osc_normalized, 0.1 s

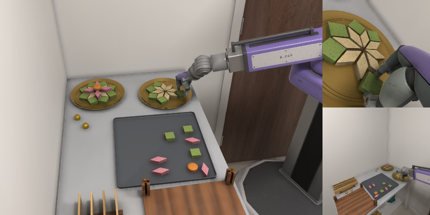R 486 -393 853, 0 0 -100, 5 -100 0, 12, tips 16 24 122, 15 70 123, 7 33 70, -8 29 64, -17 31 57. Camera 1209 662 1753, -40 -68 -61, -87 49 2

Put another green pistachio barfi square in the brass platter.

[0.000, 0.000, -0.020, 0.000, 0.000, 0.000, 1.00, 0.000, 0.000, 0.000, 0.000, 0.000, 0.000, 0.000, 0.000, 0.000, 0.000, 0.000, 0.000, 0.000, 0.000, 0.000]
